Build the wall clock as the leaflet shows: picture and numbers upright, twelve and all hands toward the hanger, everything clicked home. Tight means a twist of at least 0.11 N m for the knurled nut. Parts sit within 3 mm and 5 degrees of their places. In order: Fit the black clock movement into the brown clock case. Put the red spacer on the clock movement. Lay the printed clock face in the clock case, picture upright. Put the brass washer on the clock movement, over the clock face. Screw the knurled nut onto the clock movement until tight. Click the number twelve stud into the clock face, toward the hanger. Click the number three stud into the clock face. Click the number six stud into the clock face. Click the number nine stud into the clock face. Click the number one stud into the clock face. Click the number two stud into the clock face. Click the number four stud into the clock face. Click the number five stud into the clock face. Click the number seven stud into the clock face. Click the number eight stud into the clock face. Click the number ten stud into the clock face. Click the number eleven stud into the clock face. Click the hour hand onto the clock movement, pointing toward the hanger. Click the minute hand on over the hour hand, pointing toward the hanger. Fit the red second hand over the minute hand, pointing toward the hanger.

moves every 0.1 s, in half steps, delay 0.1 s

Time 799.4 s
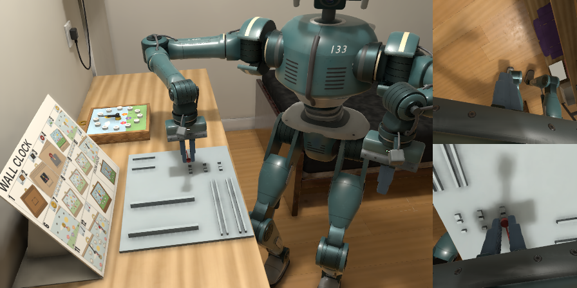C531 R472658494500600501404500473013e447599564 L588639425501600501416500555000e660595441

R425450580501448501500
R411472595500444500500
R407488599500444500500
R406498601503444500500
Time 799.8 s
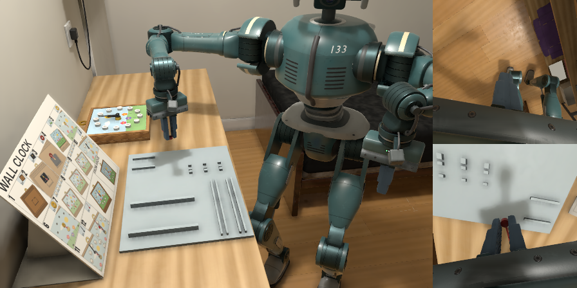C531 R455651513500600500421500439013e450599587 L588639425501600501416500555000e660595441

R406500601501442501500
R406500601501442501500
R404500602501442501500e538508568
R404500602501442501500e533510556 Le501504499
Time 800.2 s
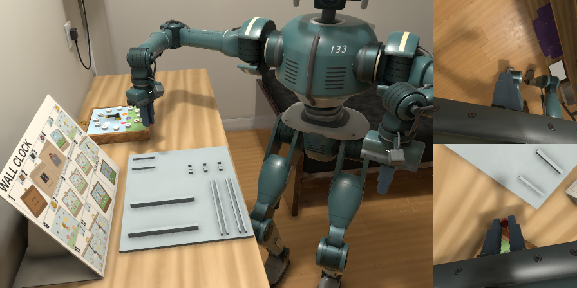C531 R435651534500600501452501412013e458600605 L588639425501600501416500555000e660595441

R406500601500444500500e530510544
R406502598500444500500e524502533
R407508596501444501500e516502521
R418512585501450501500e509502511
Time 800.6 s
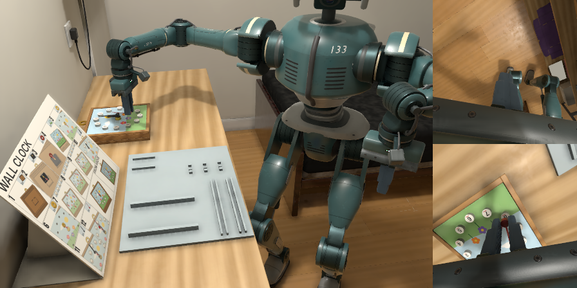C531 R416651555500600501490501400013e463601612 L588639425501600501416500555000e660595441

R433518571501458501500
R455524548501470501500
R475526523501480501500
R489518506
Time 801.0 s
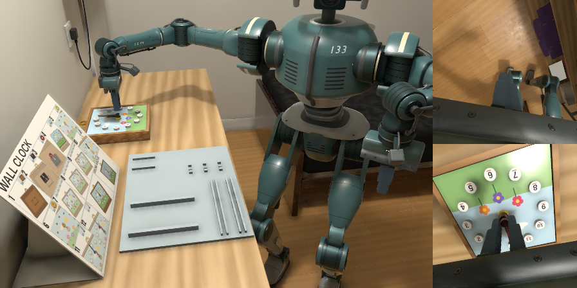C531 R406656566500600501513501401013e464601613 L588639425501600501416500555000e660595441

hold
hold
hold
R500504500500498500500
R501508501
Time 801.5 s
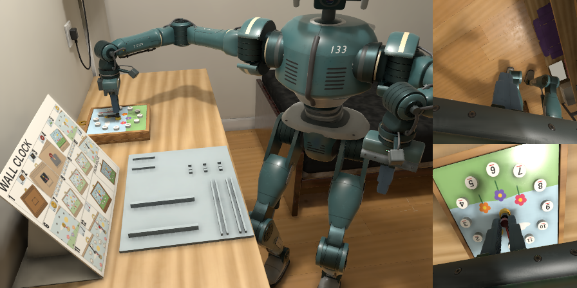C531 R405657566500600501515501401013e463601613 L588639425501600501416500555000e660595441

R501508501
R501506499
R500504497
R499506499
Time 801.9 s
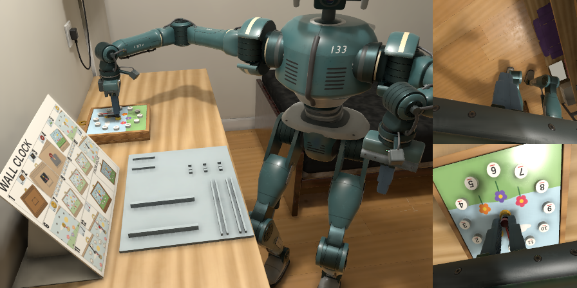C531 R405658566500600501515501401013e464601613 L588639425501600501416500555000e660595441

R500502500
R500500500
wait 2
R500506500
R500512500
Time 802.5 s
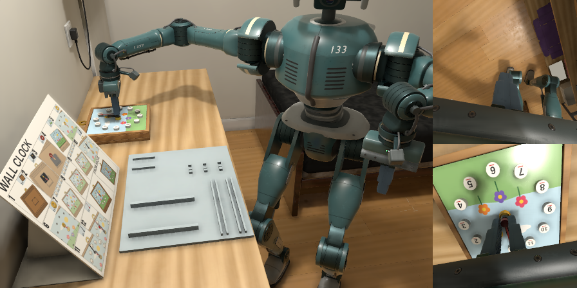C531 R405659566500600501515501401013e464601613 L588639425501600501416500555000e660595441

R500516500
R500520500
hold
hold
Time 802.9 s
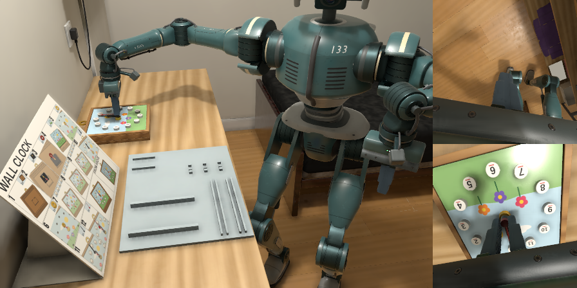C531 R405659566499600501515501401013e464601613 L589639425500600501416500555000e660595441

R500518500
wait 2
R500510500499500499500
R500504500
R500500500
R500498500
